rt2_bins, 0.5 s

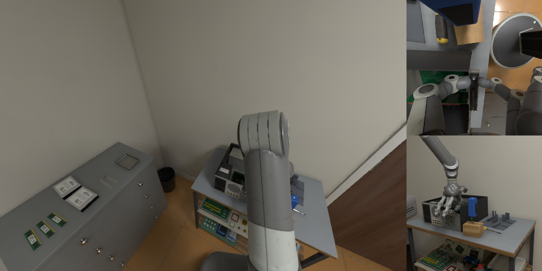R 459 -136 935, 0 0 -100, -93 37 0, 13, tips 0 -19 158, 30 123 158, 0 17 160, -30 123 158. Base. Camera 27 166 1701, 79 9 -61, 11 -99 0

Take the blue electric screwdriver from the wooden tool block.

0 119 128 173 128 128 128 233 128 128 128 128 128 127 128 128 128 128 128 128 128 128 128
